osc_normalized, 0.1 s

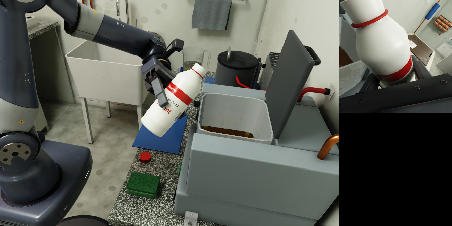R 447 102 321, 45 -84 -29, -48 -51 72, 65. Camera 523 -347 646, -14 79 -60, 98 20 3

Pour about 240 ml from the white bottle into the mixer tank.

[-0.088, 0.038, -0.067, 0.079, -0.060, 0.043, 0.00]
